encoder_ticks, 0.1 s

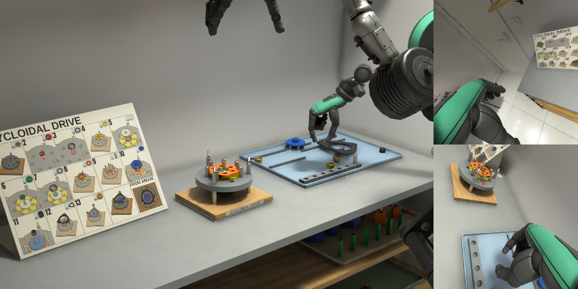R joints -41 24 52 128 56 -67 -12, 267 -483 923, 2 0 -100, 99 -12 2, 12, tips 15 28 124, 15 66 126, 6 43 74, -10 40 66, -22 39 59. L joints 98 27 -38 79 52 -115 30, 540 188 1366, 0 0 -100, -100 0 0, 96, tips 15 12 123, 21 -106 124, 4 -106 125, -13 -107 122, -28 -104 102. Torso joints 328. Base. Camera 624 1385 1572, -2 -94 -34, -100 3 0
1577,2324,2635,3508,2690,1287,1909,12,15,28,124,15,66,126,6,43,74,-10,40,66,-22,39,59,3163,2353,1612,2949,2637,738,2392,96,15,12,123,21,-106,124,4,-106,125,-13,-107,122,-28,-104,102,328,0,0,2048

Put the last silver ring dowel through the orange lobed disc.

1520,2267,2692,3480,2760,1317,1796,12,15,28,124,15,66,126,6,43,74,-10,40,65,-22,39,59,3163,2353,1611,2949,2637,738,2392,96,15,12,123,21,-106,124,4,-106,125,-13,-107,122,-28,-104,102,328,0,0,2048
